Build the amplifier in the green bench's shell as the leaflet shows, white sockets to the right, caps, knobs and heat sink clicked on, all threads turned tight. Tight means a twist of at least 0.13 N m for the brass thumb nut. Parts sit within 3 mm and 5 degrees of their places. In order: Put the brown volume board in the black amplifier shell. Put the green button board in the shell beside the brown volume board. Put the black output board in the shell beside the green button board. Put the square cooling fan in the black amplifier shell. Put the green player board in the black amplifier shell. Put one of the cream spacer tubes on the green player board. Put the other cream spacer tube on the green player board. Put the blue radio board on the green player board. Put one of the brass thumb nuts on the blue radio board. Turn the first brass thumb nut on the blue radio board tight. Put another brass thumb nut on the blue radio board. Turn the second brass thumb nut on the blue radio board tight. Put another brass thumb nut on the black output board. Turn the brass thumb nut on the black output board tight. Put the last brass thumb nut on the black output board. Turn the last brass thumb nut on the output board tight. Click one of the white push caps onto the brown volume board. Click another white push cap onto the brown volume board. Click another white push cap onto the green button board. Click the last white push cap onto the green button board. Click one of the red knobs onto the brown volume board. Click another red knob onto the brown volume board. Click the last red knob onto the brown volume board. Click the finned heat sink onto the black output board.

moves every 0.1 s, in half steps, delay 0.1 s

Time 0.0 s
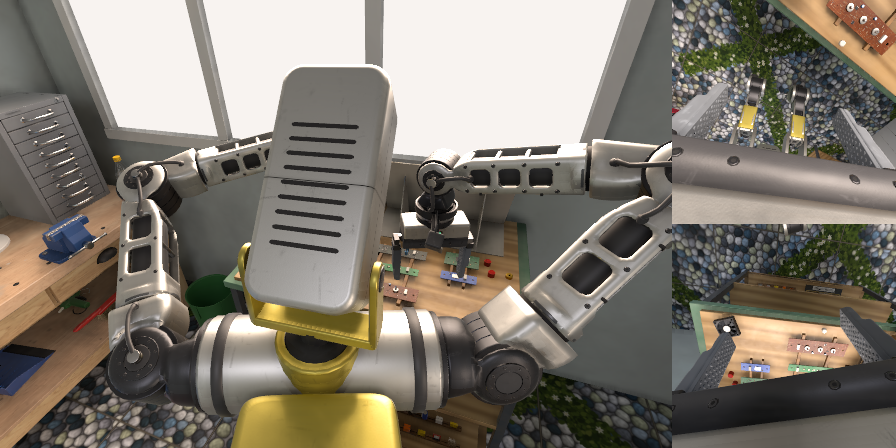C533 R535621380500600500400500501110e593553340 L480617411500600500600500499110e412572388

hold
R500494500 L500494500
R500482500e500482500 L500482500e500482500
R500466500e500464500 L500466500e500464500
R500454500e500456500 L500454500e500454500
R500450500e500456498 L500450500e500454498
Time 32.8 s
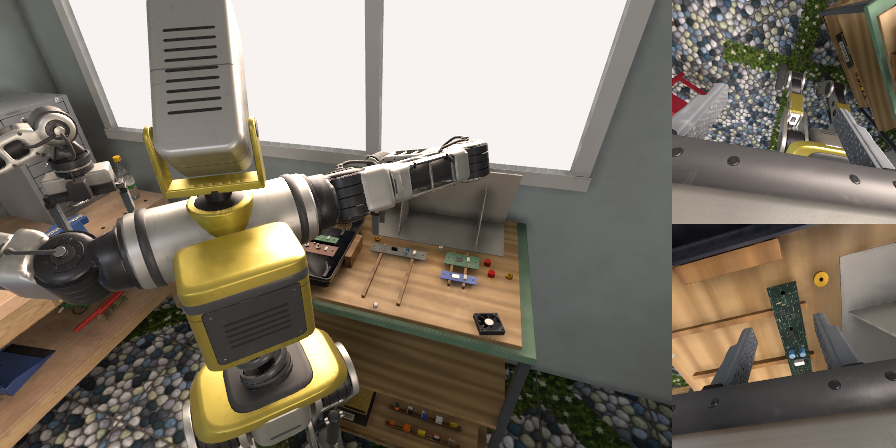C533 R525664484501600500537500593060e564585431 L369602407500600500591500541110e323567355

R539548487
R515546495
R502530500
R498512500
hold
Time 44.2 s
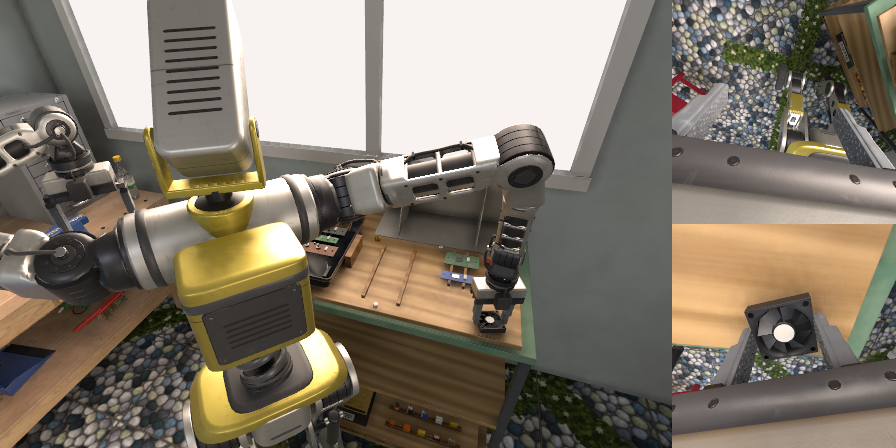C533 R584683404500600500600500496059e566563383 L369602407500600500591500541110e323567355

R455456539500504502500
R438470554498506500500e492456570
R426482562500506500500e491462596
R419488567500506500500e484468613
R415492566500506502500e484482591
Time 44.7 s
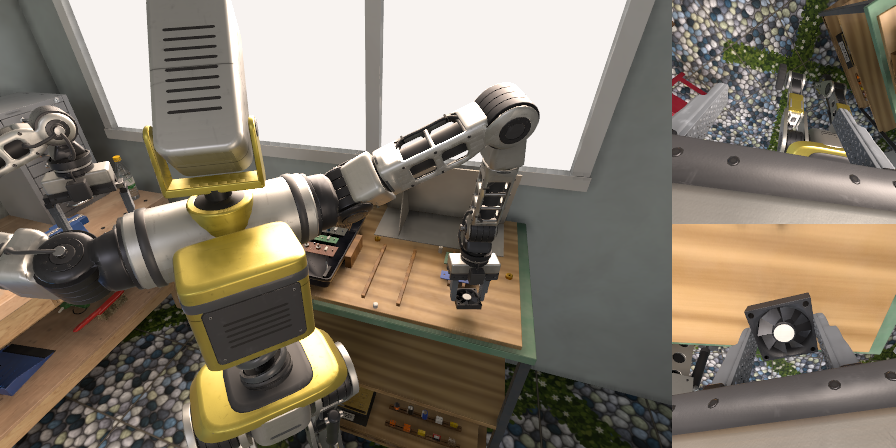C533 R569674417501600499600499492059e563550396 L369602407500600500591500541110e323567355

R413494566500508502500e494500544
R417492566502508500500
R419492569502508500500
R419492569500508500500
R419492569500506500500
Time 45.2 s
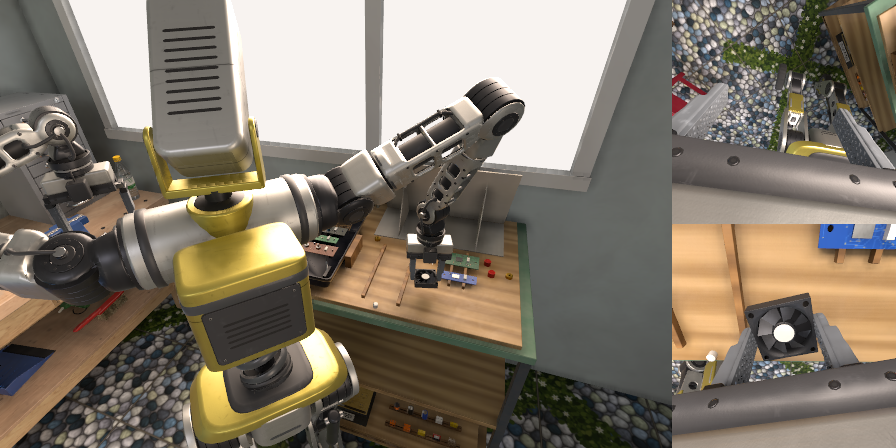C533 R547672435500600499599500486059e562551408 L369602407500600500591500541110e323567355

R419490569500506500500
R415490566500506500500
R414492562500506500500
R409492557502508502500
R406490550502508502500
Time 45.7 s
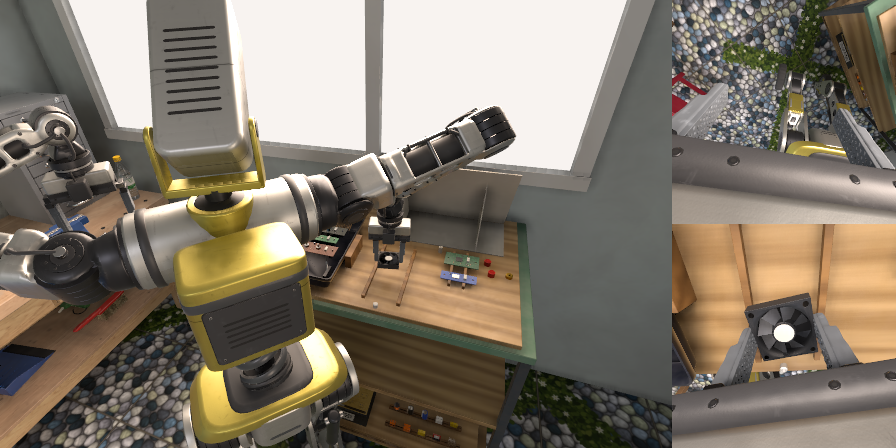C533 R524669453500600499598499481059e566565418 L369602407500600500591500541110e323567355

R404490540500506500500
R399492533500506500500
R395492528500506500500
R396490524500506500500
R397490522500506500500
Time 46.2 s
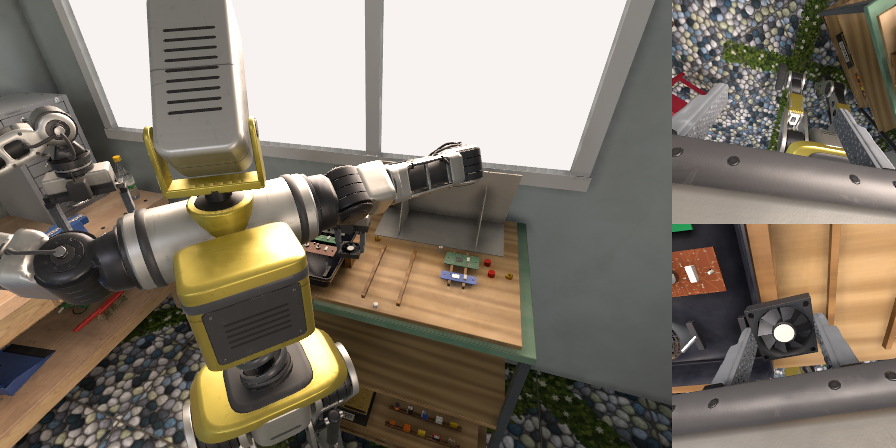C533 R497667462500600499597500474059e562590434 L369602407500600500591500541110e323567355

R397492522500506500500e427580568
R395492522500506500500e417564568
R395490522502506500500e410552563
R397490522502506500500e405544556
R397492522500506500500
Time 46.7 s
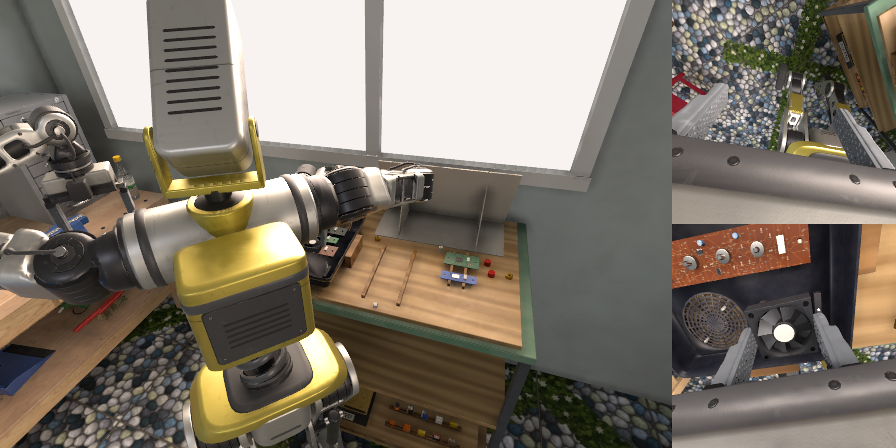C533 R468664469500600500595500469059e541610452 L369602407500600500591500541110e323567355

R395498522500506500500
R399510521502506502500
R422536517502506502500
R449562511
R477566506
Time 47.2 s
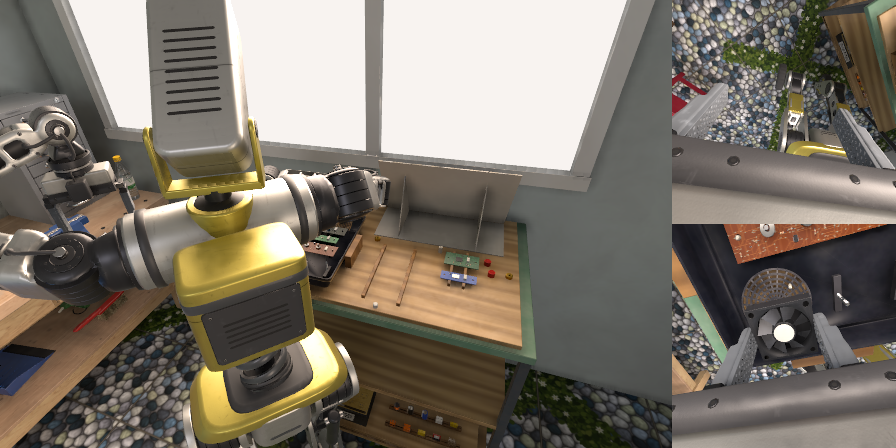C533 R444669474500600499593500463059e516619462 L369602407500600500591500541110e323567355

R494552501
R502528500
R502510498500500500500
hold
hold
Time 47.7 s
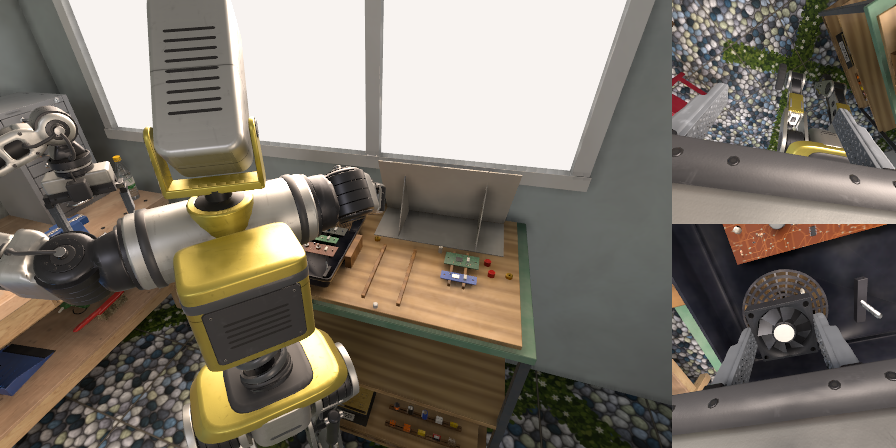C533 R442678474500600500593500463059e513623460 L369602407500600500591500541110e323567355

R502504500
R502508500
R502514498
R500518498
R500518500
R500518500
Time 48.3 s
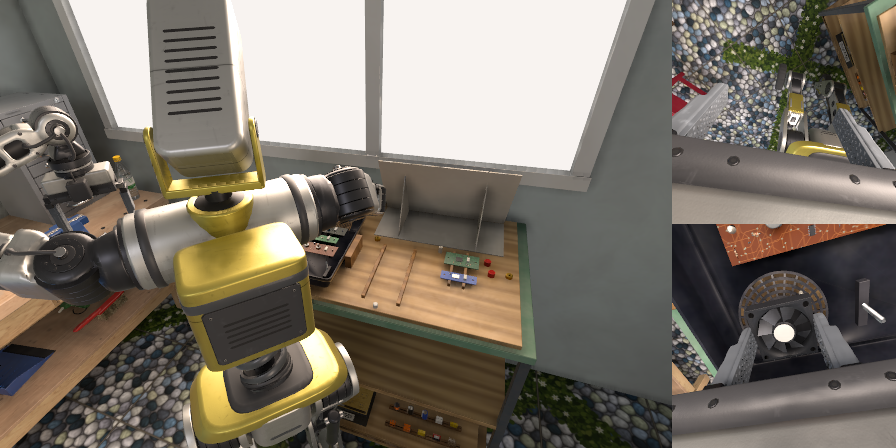C533 R442681474500600500593500463059e513624459 L369602407500600500591500541110e323567355

R500518500
R500516500
R500510500
hold
hold
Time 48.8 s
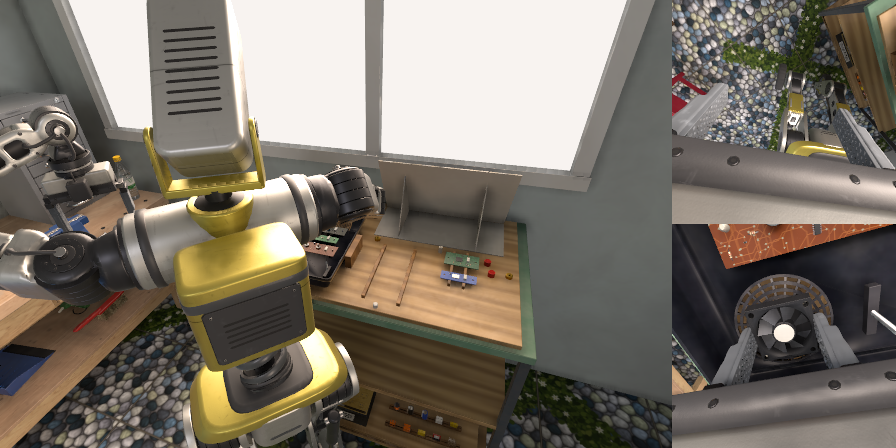C533 R442685474500600500593500463059e513625459 L369602407500600500591500541110e323567355

R500500500500500500510
R500500500500500500508
hold
hold
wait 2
R500496500
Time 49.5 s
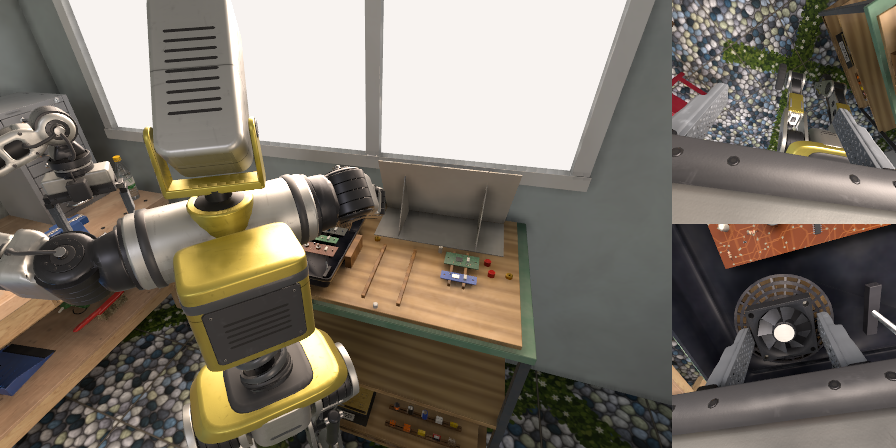C533 R442685474500600500593500463067e513625459 L369602407500600500591500541110e323567355

R500476500
R500452500
R502434502
R506428501500498500509
R527430499500490500500
